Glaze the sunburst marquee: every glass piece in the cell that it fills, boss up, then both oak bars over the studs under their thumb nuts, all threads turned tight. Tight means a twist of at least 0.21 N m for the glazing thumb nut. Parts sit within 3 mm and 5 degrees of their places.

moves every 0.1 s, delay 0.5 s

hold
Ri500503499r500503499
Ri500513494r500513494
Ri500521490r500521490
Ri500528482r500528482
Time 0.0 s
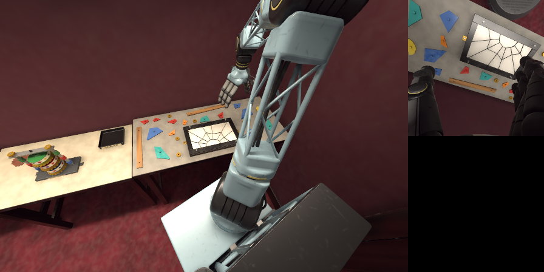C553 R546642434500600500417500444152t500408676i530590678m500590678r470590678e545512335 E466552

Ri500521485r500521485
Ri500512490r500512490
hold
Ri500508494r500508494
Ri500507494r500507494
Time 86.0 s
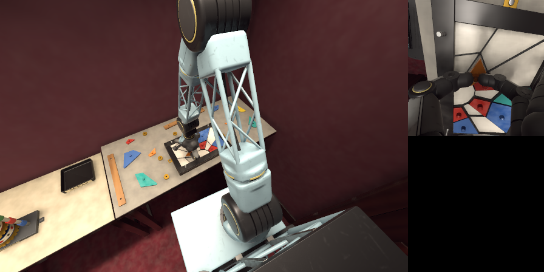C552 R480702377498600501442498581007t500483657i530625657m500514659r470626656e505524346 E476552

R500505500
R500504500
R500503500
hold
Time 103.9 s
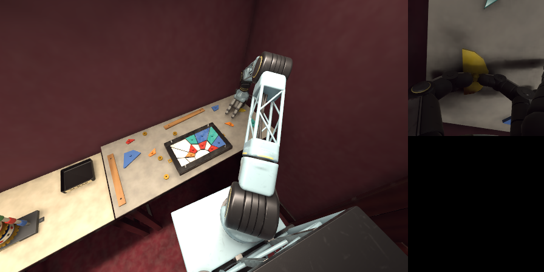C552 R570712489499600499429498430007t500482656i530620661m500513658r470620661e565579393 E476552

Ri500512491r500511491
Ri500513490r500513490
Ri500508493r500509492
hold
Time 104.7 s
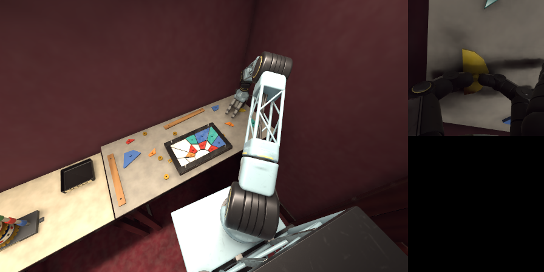C552 R571712489499600499429498430007t500483657i530622659m500513659r470621660e565579393 E476552

hold
R496492494500502500500
R490484486500506500500
R481478473500513500500
R474478462500518500500
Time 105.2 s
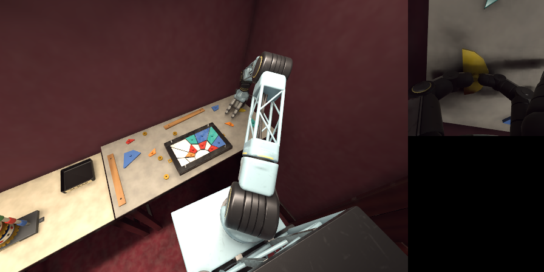C552 R571712489499600499429498430007t500483657i530625657m500513659r470626655e565579393 E476552

R470481456500521500500
R468484454499522500500
R467487454499522500500
R467489453499522501500
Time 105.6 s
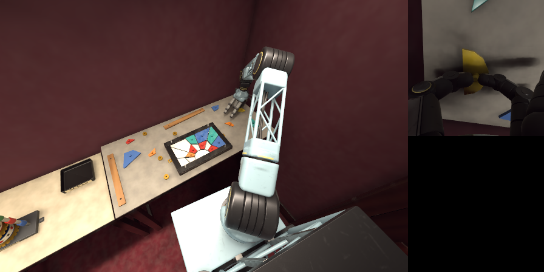C552 R566706483498600499422498437007t500483657i530625657m500513659r470626655e562569389 E476552

R466490452499523501500e470468478
R467492452499523500500
R466493453499523500500
R467494453499523500500
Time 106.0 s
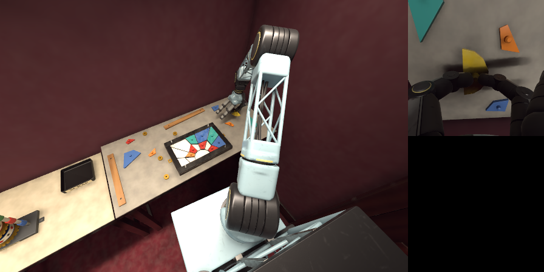C552 R553700463498600500406499466007t500483657i530625657m500513659r470626655e552550379 E476552

R467494453499522501500
R466495452499522501500
R467497452499523500500
R467498453499523500500
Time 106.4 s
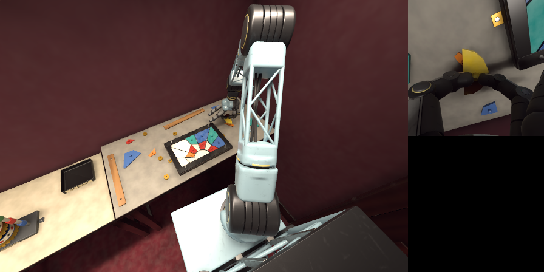C552 R538696442498600501400498501007t500483657i530625657m500513659r470626655e539537368 E476552

R466499453499522500500
R466500452499522500500
R466502452499523500500
R467505453499523501500e470493478
